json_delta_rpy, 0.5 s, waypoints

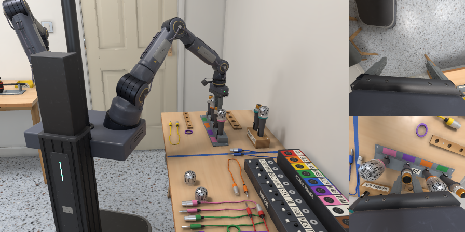R 422 -529 153, 0 0 -100, 75 67 1, 25. L 337 427 287, 0 0 -100, 0 100 0, 110. Base. Camera -1109 -692 734, 89 23 -38, 25 -97 0

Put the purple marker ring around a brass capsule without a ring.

{"right": {"position": {"x": -0.1, "y": -0.1, "z": -1.6}, "rotation": {"roll": -0.1, "pitch": 0.2, "yaw": 0.0}, "grip": 0.38}, "left": {"position": {"x": 0.1, "y": -0.1, "z": 0.1}}, "base": {"forward": 0.2, "left": 0.1, "turn_left": 0.0}}
